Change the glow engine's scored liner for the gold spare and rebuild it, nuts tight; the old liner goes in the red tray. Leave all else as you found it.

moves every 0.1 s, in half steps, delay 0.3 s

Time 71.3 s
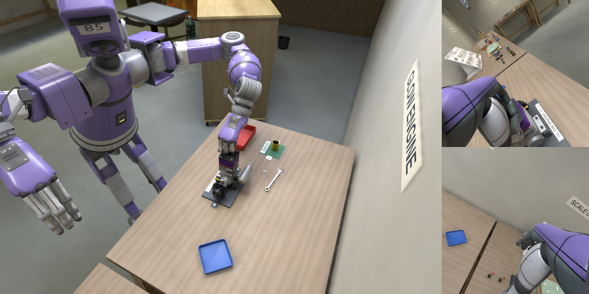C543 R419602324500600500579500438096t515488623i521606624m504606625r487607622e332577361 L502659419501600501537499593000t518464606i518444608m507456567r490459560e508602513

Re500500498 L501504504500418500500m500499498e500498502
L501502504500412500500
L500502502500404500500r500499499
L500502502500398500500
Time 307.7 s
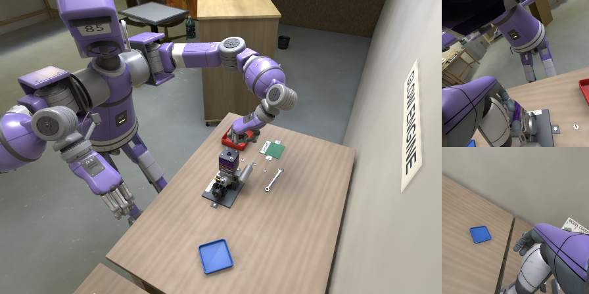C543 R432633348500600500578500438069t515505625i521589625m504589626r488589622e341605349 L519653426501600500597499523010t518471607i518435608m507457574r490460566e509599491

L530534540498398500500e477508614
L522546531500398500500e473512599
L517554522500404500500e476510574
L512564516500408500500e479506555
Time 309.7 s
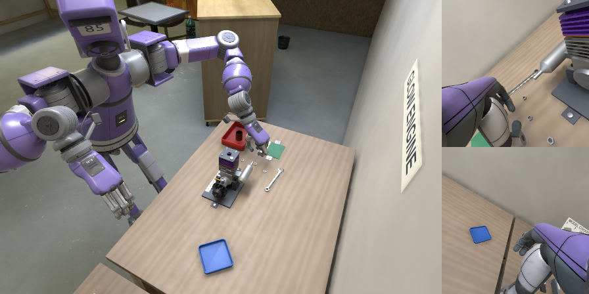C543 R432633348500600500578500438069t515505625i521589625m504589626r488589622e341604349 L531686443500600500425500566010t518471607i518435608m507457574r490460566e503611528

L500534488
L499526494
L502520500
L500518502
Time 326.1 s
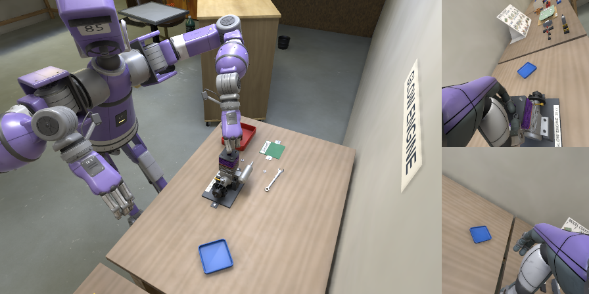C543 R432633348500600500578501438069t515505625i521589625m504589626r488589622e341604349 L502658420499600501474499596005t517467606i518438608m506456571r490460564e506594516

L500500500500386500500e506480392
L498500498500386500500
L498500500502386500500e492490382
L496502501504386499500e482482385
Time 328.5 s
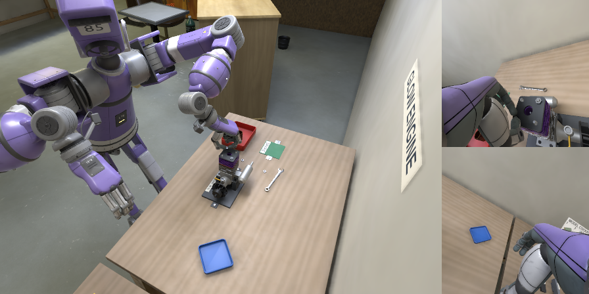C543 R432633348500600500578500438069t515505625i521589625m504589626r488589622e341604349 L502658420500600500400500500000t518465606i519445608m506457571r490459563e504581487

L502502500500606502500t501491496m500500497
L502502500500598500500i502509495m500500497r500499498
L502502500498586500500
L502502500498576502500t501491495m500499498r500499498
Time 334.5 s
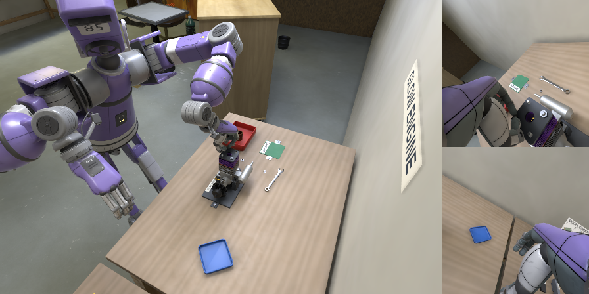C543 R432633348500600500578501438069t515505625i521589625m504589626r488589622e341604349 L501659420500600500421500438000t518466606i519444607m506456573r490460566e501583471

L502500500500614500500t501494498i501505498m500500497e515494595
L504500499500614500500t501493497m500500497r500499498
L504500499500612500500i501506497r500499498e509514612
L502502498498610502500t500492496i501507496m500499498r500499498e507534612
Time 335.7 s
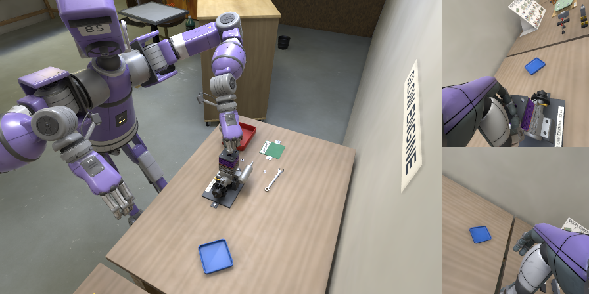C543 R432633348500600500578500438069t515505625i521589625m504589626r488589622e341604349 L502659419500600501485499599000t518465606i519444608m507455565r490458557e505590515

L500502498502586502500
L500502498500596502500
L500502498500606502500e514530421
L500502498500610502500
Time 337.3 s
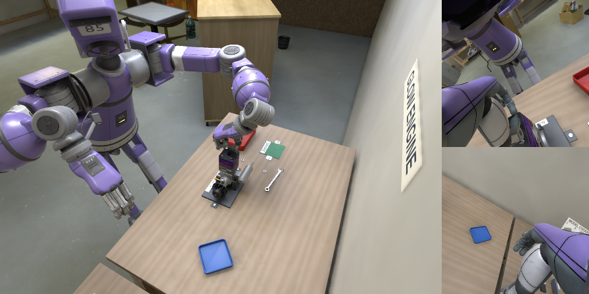C543 R432633348500600500578500438069t515505625i521589625m504589626r488589622e341604349 L501658419501600500593499462000t518464606i519444608m507455563r490457556e507604476

L504498499500472500500t500502500i500498500
L504498499500438500500t500503500i500498500e511496549
L504498499500406500500t500503500i500498500
L504498501498390500500i500498500e511492599
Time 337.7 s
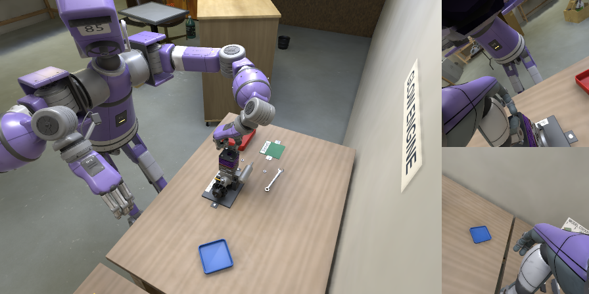C543 R432633348500600500578500438069t515505625i521589625m504589626r488589622e341604349 L501658419501600500596499471001t518465606i519442609m507455563r490457556e508604478

L502498502498386502500
L502498502498382502500e496482607
L502500502498384500500i499499499m500501504r500502504
L500498502498396500500m500502507r500501505
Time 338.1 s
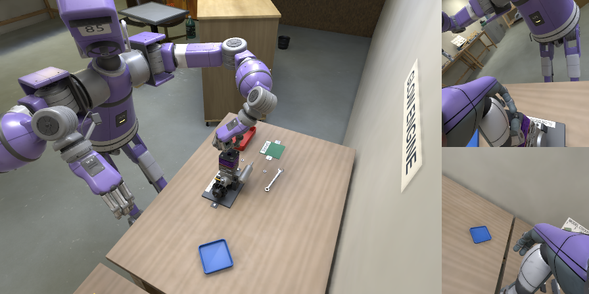C543 R432633348500600500578500438069t515505625i521589625m504589626r488589622e341605349 L502658419501600501591499542005t518467606i519440609m507455563r490457556e510602496

Re500500498 L498498502498404500500m500502507r500501505e483458557
L500498502498412500500m500500506r500501505
L498498502498420500500m500499504r500501505
L496502503500424502500m500499503r500501504e492476513
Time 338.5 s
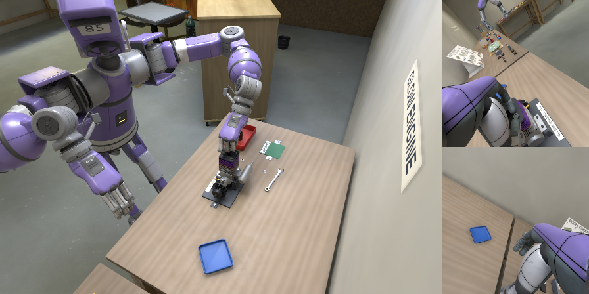C543 R432633348500600500578501438069t515505625i521589625m504589626r488589622e341605349 L502658419501600501536499593004t518467606i518439608m507457569r490458560e507596513

L498500502500422502500e501506504
L500500502500416500500e509530493
L502496500498410498500
L500502500500402500500
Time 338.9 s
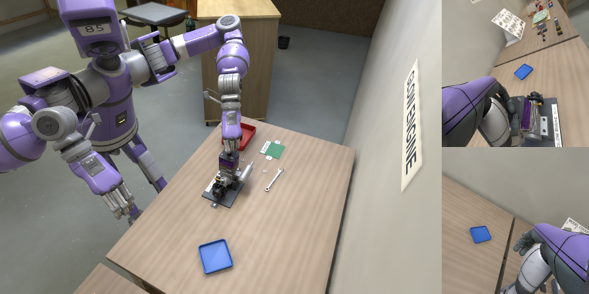C543 R432633348499600500578501438069t515505625i521589625m504589626r488589622e341605349 L502658420500600501479498598005t518467606i518439608m507456574r490460566e506592516

L500500498500390500500
L500500498500386498500e506480392
L498500500502384498500
L498500500502386500500
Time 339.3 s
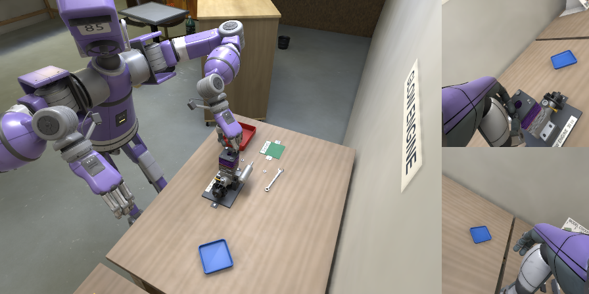C543 R432633348499600500578501438069t515505625i521589625m504589626r488589622e341604349 L502658420499600500421499561005t518467606i518439608m507456574r490460566e508594505

L496500501502384500500e483484387
Re498496498 L496504501502386500500e468458395
L498504498502388500500e457444403
L498504498502422500500e467464436
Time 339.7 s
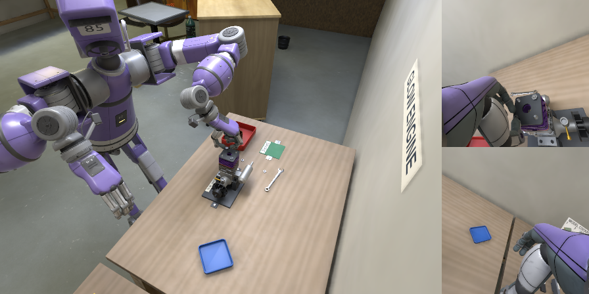C543 R432632348500600500578500438069t515505625i521589625m504589626r488589622e341604349 L501658420500600499404499472005t518467606i518439608m507456574r490460566e507591483

L500498498502466500500
L500500502
hold
Lt500499500i500501500
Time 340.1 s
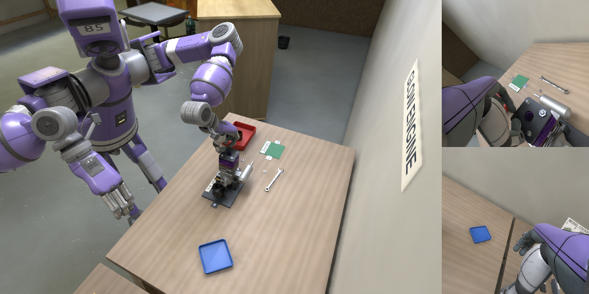C543 R432633348500600500578500438069t515505625i521589625m504589626r488589622e341604349 L501658420500600500426500433005t518467606i518439608m507456574r490460566e501583469

L500502500t500495500i500505500
L500502502500502500500
Li500505500
L502500502500504500500t500503500i501505500
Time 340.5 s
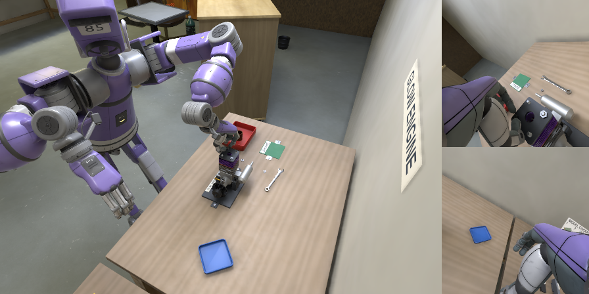C543 R432633348500600500578500438069t515505625i521589625m504589626r488589622e341604349 L501659420500600500425500433003t518466606i518440608m507456574r490460566e501584469

L502500502500514500500t500500499i500502499
L502502502500526500500t500497498i500503498m500500498r500500498
L500502500498558500500t500495498i500503498m500500497r500500497
L502500500500590500500m500500497e512484559
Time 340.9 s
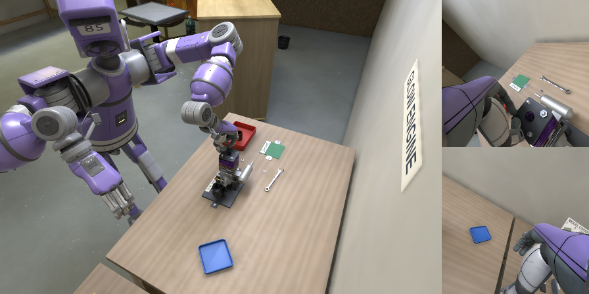C543 R432633348500600500578501438069t515505625i521589625m504589626r488589622e341604349 L501659420500600500422500437001t518466606i519445608m507456574r490460566e501583470

L502500500500606500500t500495498i501504498m500500497r500499497
L502500500500612500500m500500497e515492595
L502500500500614502500t500494497i501506497m500500497r500499498
L502500500500614502500
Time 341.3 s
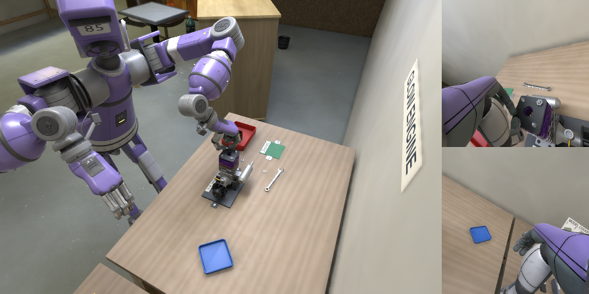C543 R432633348500600500578501438069t515505625i521589625m504589626r488589622e341604349 L502659420500600500400500499000t518465606i519444608m507456570r490459562e503581481

L502502498498612500500t500493497i501507496m500500498r500499498
L502502500498608500500t501492497i502508496m500500498r500499497
L500502500500598500500
L500502500500586500500t501491496i502509495m500499498r500500498
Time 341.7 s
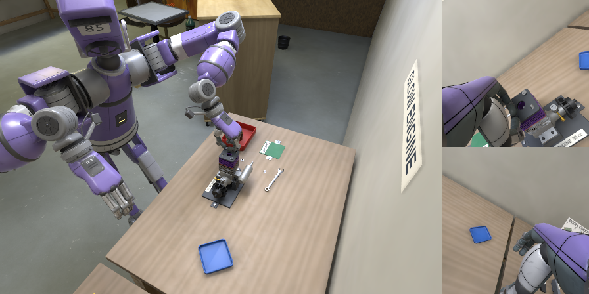C543 R432633348500600500578500438069t515505625i521589625m504589626r488589622e341604349 L502659420500600501431499572000t518465606i519444608m507456567r490458560e506585504

L500502498498576502500
L500502498498572502500i501510494m500499498r500499499e504526512
L500502498500570500500e511548505
L500502498500570500500e516564500
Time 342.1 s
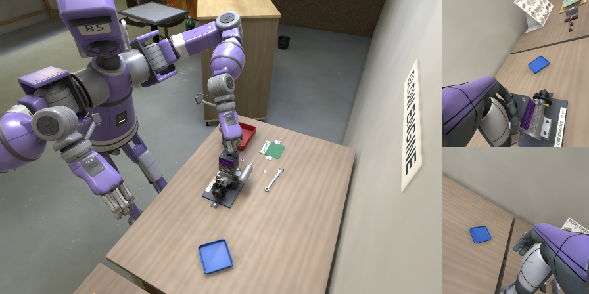C543 R432633348500600500578501438069t515505625i521589625m504589626r488589622e341604349 L502659419500600501479499598000t518464606i520444608m507455565r490458557e505588514

L500502498500576500500e514570486
L498502498500590500500
L498502498500602502500
L498502500500608502500
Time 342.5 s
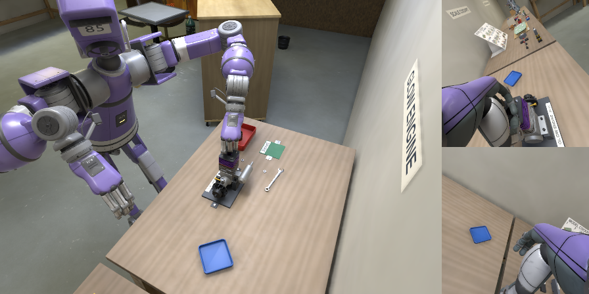C543 R432633348499600500578501438069t515505625i521589625m504589626r488589622e341605349 L502659419501600501530499595000t518464606i521444608m507455564r490457557e508600514

L498502500500612500500
L498502500500614500500e502512395
L498502500500614500500e494500394
L496502503500614498500e488490397
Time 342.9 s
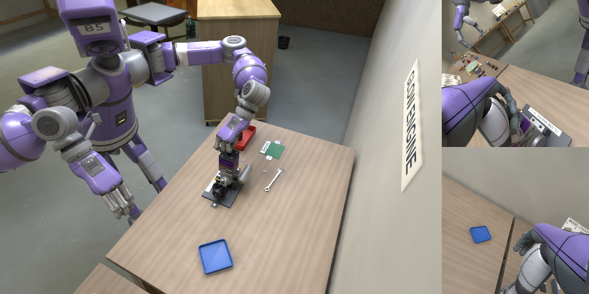C543 R432633348500600500578501438069t515505625i521589625m504589626r488589622e341604349 L502658419500600500588500548000t517464606i521444608m507455564r490457557e510607498

L496502503500600498500
L498502502502560498500
Lt503491496m500500499r500500499
hold
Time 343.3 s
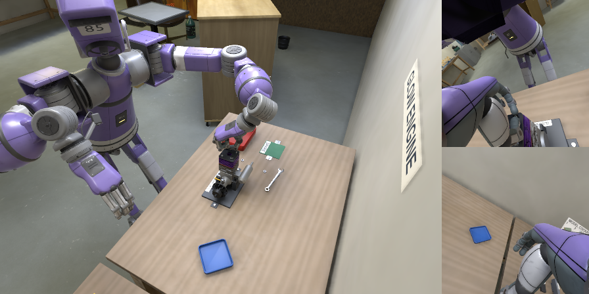C543 R432633348500600500578501438069t515505625i521589625m504589626r488589622e341604349 L501658419500600499596500471000t517464606i521444608m507455564r490457557e508606479

L500502502500500500500
hold
hold
L502502500t502494497i499507496
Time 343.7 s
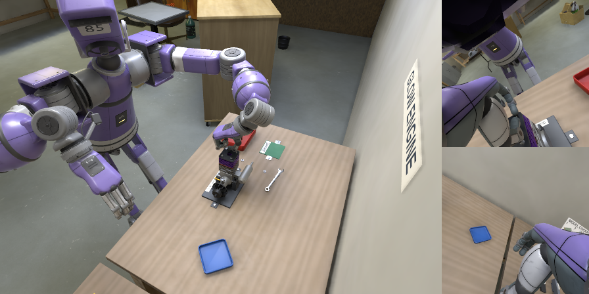C543 R432633348500600500578500438069t515505625i521589625m504589626r488589622e341604349 L501658419500600500593500462000t518464606i521445608m507455563r490457556e507606476

L504502499500496498500t501499499i500502499
L504500499500488498500t500501500i501499500
L504500499500472498500t500502500i501499500e505494522
L504498499502438498500t499503500i500498500
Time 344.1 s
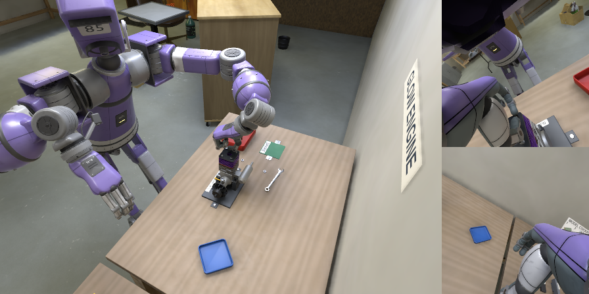C543 R432633348500600500578500438069t515505625i521589625m504589626r488589622e341604349 L501658419499600500593500463000t518465606i520444608m507455563r490457556e507606476

L504496501500406500500t500503500i500497500e513494583
L504498501500388500500i500497500
L504498501498382500500t500500501i499496500m500501503r500501503
L502498502498384500500i498498500m500502507r500503506e497488609
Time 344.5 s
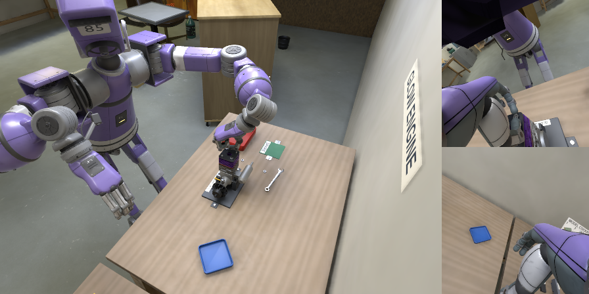C543 R432633348500600500578501438069t515505625i521589625m504589626r488589622e341604349 L501658419501600500600499502004t518467606i521442608m507455563r490457556e509605486

L502498502498388500500t500499500m500502507r500503507
L502498502498396500500i498500500m499500506r500501506e486472579
L500498502498404500500m499500505r500500504e485462556
L500498502498412500500r500500503
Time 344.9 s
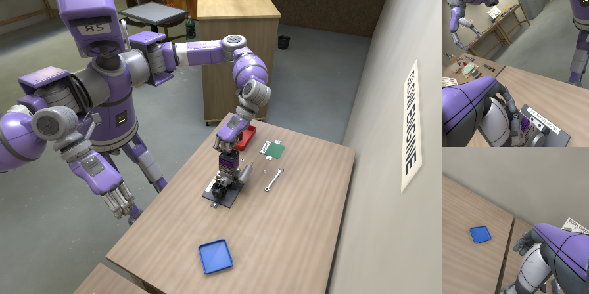C543 R432633348500600500578500438069t515505625i521589625m504589626r488589622e341604349 L502658419501600501566498575005t518467607i519439608m507457569r490459561e509603507

L498500502498418500500m500500502
L498500500498420500500
L498500502500418500500i500500499e500494500
L500500502500416500500
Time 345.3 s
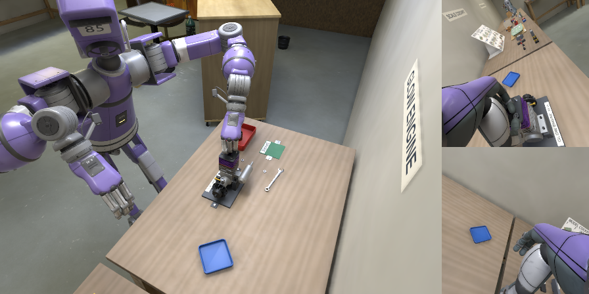C543 R432633348500600500578501438069t515505625i521589625m504589626r488589622e341605349 L502658420501600501506499600004t518467606i518439608m506457573r490460566e506596516

L502498500498412500500
L500500498498402500500e510486436
L498498498500392500500
L498500500500386500500
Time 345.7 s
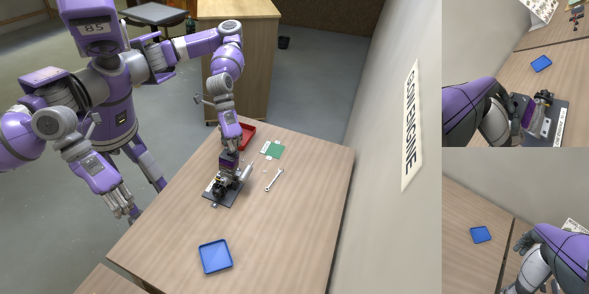C543 R432633348500600500578501438069t515505625i521589625m504589626r488589622e341604349 L502658420500600501448499585004t518467606i518438608m506457574r490460566e507595513

L498500500502382500500e502488381
L498500500502384500500
L496500499502384500500e480476386
Re498496498 L496504501502384500500e468460395
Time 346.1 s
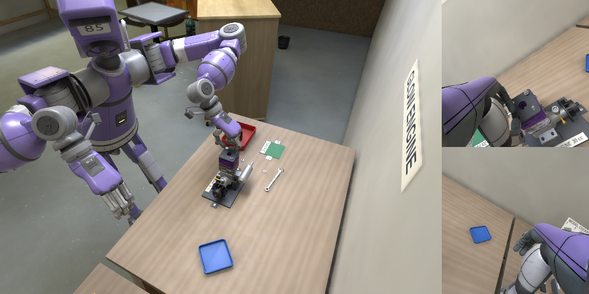C543 R432633348500600500578501438069t515505625i521589625m504589626r488589622e341604349 L502658420499600499403499523004t518467606i518438608m506457574r490460566e508592494

L498504500502388500500e459448409
L498504500502426500500e470466442
L500498498502470500500
L500498500
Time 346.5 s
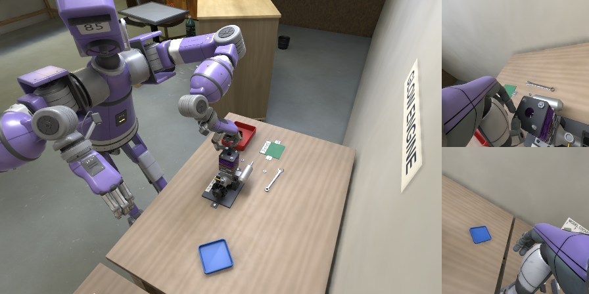C543 R432633348499600500578501438069t515505625i521589625m504589626r488589622e341604349 L501659420500600499422499438004t518467606i518438608m506457574r490460566e503586473

hold
Lt500498500i500502500
Lt500496500i500505500
L502502502500502500500t500496500
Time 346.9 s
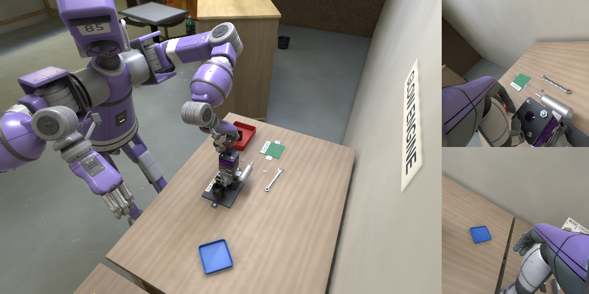C543 R432633348500600500578501438069t515505625i521589625m504589626r488589622e341604349 L501659420500600500425500433004t518467606i518439608m506457574r490460566e501584470

L502502502i501505500
L502502502500504500500t500502500i501505500
L502502502500514500500i500502500
L502502502500530500500t500498498i500502498r500500499
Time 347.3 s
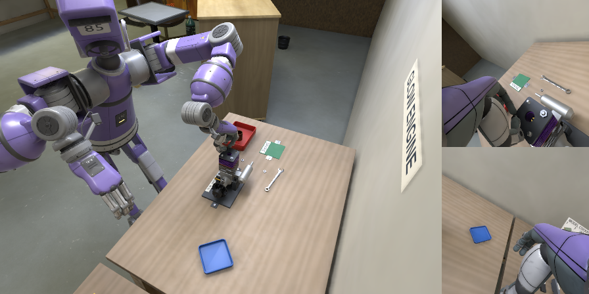C543 R432633348500600500578500438069t515505625i521589625m504589626r488589622e341604349 L501659420500600500425500434000t518465607i519443608m506457574r490460566e501584470

L500502500500560500500t500496498i500502498m500500498r500500498e507486535
L502502500500592500500t500495498i500503498m500500497r500500497
L502500500500608500500m500500497r500500497e515486581
L502500500500612500500t500495498i501504498m500500497r500500497
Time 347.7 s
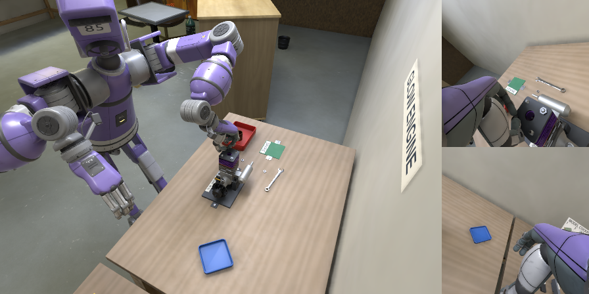C543 R432633348500600500578501438069t515505625i521589625m504589626r488589622e341604349 L502659420500600500411500454000t518466606i519444607m506457573r490460565e502582474

L502500500500612502500t500494498i501505498m500500497e515506611
L502502498498612502500i501506497m500500497r500499498
L502502498498610500500t500493497i501507497r500499498e509542614
L502502498498610500500t501493497i501508496m500499498r500499498
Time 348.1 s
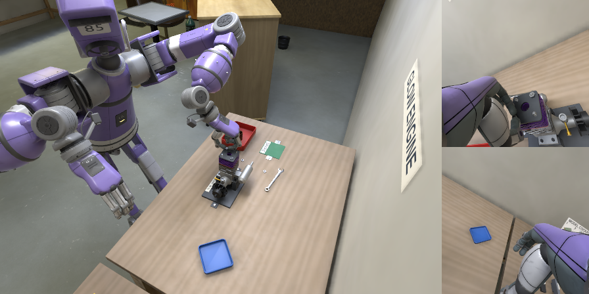C543 R432633348500600500578501438069t515505625i521589625m504589626r488589622e341604349 L502659420500600501405499532000t518465606i519444608m506457569r490460561e505582493

L502502500500596500500
L500502500500584500500t501492496i502509495m500499498r500499498
L500502500500576502500
L500502500498570502500t501491496m500500497r500499498
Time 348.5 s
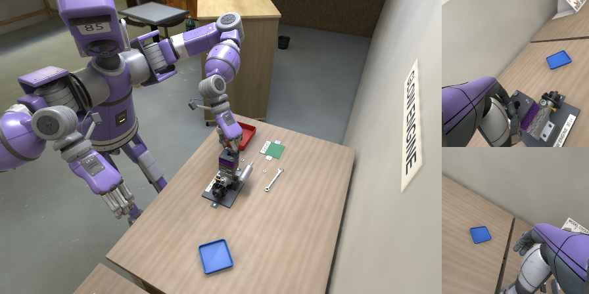C543 R432633348500600500578501438069t515505625i521589625m504589626r488589622e341604349 L502659420500600501454499589000t518464606i518444608m506456566r490458559e506588512

L500502498498570502500e509542505
Re502502500 L500502498500570500500e514566498
L500502498500578500500e516576484
L500502498500590502500
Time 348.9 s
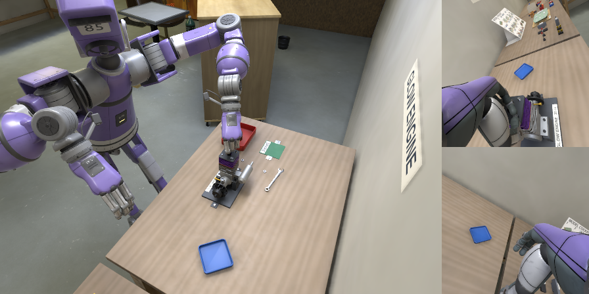C543 R432633348500600500578501438069t515505625i521589625m504589626r488589622e341604349 L502659419500600500512499599000t518464606i519444608m506456563r490457557e506592515

L498502500500602502500
L498502500500608500500
L498502500500612500500
L498502500500614502500i501510494m500499500r500500499e502512393
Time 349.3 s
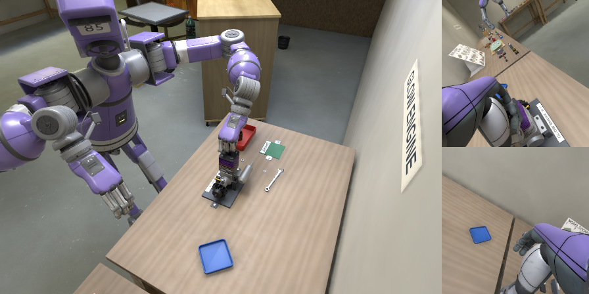C543 R432633348500600500578500438069t515505625i521589625m504589626r488589622e341604349 L502659419501600500564499577000t518464606i519444608m506456563r490457557e509604508

L496502501502612500500e494498394
L496502501502614500500e486490395
L496502503502596500500
L498502502500554500500
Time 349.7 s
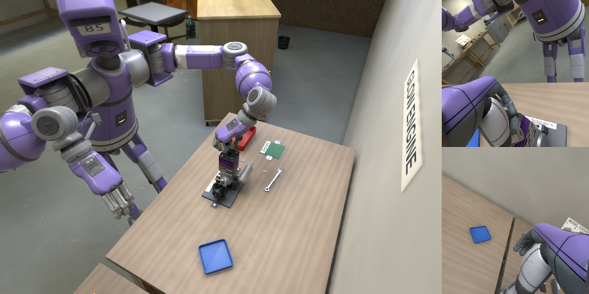C543 R432633348500600500578500438069t515505625i521589625m504589626r488589622e341604349 L501659419500600499600500496000t517464606i518444608m506455563r490457556e510607487

hold
hold
L500502500502500498500
hold
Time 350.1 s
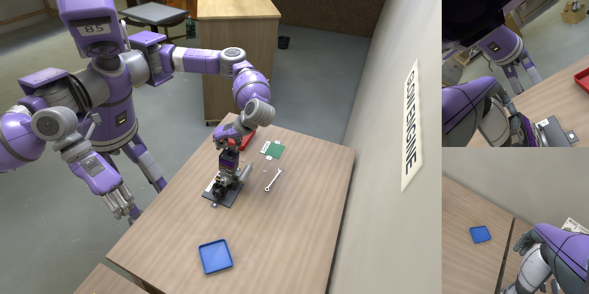C543 R432633348500600500578500438069t515505625i521589625m504589626r488589622e341604349 L501659419499600499593500462000t518465606i519444608m506455563r490457556e508606477

Lt501495498i501506497
L502502500t500499500i500501500
L502502500500494500500t500501500i500499500
L502500500500484500500t500502500i500498500
L504500499500462500500t500503501i500498500e506494529
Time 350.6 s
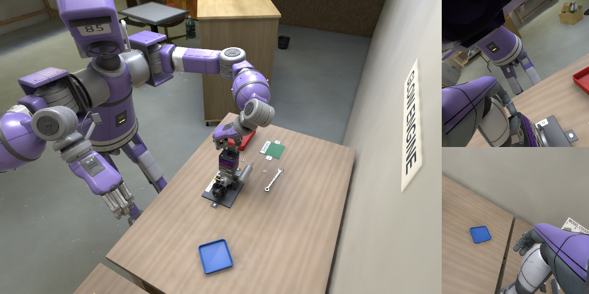C543 R432633348500600500578500438069t515505625i521589625m504589626r488589622e341604349 L501659419500600500592500462000t518465607i519444608m506455563r490457556e507606476

L504498499500426498500t500503500i500497500
L504496499500398498500t500501500
L504496501500386500500e510496602
L502498502500386502500i499498500m500501504r500501504
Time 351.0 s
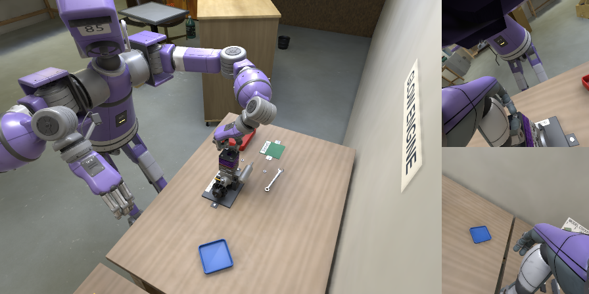C543 R432633348500600500578500438069t515505625i521589625m504589626r488589622e341604349 L501659419501600500599499489004t518467607i518441608m506455563r490457556e509606483

L502498502498382502500m500502507r500501505e494482608
L502500502498390500500m500502508r500501505
L500498502498400500500m500500506r500501505e486468573
L500498502498410500500m500500504r500501505
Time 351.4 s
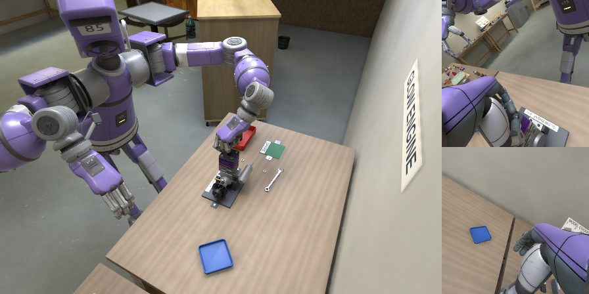C543 R432633348500600500578501438069t515505625i521589625m504589626r488589622e341604349 L502658419501600501567499574005t518467607i518439608m506457568r490458560e510604504

L500498502498414500500e488462534
L498500502500420500500m500500502
L498500502500422500500e495484511
L498502502500418500500
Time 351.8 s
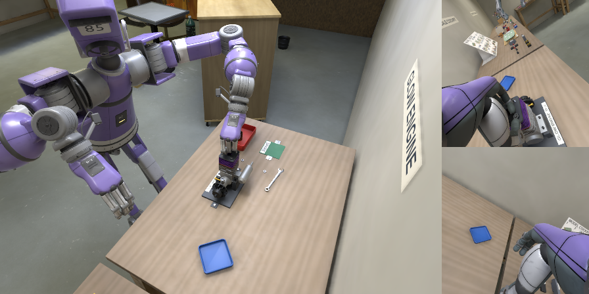C543 R432633348500600500578501438069t515505625i521589625m504589626r488589622e341604349 L502658420501600501516499599005t518467607i518438608m506457573r490459565e507597516

L500498500498412500500
L502496498498408500500r500500501
L500500500500400500500
L498500500500390500500
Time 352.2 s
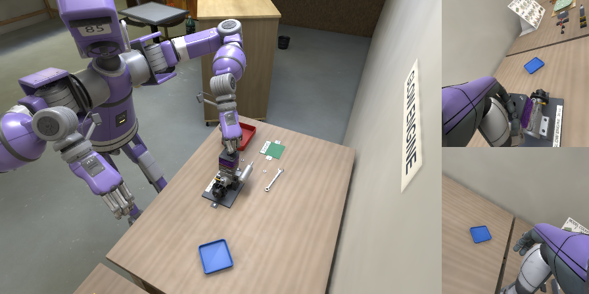C543 R432633348500600500578500438069t515505625i521589625m504589626r488589622e341604349 L502658420500600501458499591005t518467607i518438608m506457574r490459565e506595515

L498500500500384498500e505484388
L498502500502384500500
L498500498502384500500e490490384
L496502499502386500500e477474390
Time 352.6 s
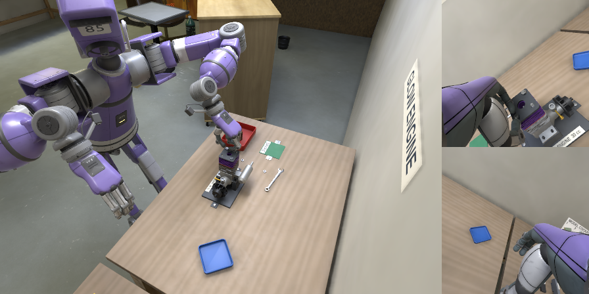C543 R432633348500600500578501438069t515505625i521589625m504589626r488589622e341604349 L502658420499600499407499537005t518467607i518438608m506457574r490459566e508593498

Re500504500 L496504501504386499500e464454396
L496504501502398500500e460450417
L498506500502440500500
L500498498500478500500
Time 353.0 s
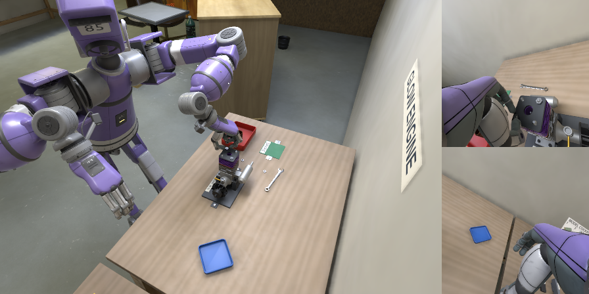C543 R432633348499600500578501438069t515505625i521589625m504589626r488589622e341604349 L501659420500600500415500447005t518467607i518438608m506457574r490459566e504587475

hold
hold
L500502502t500496500i501504500e498494500
L502502502500502500500t500495500i501506500
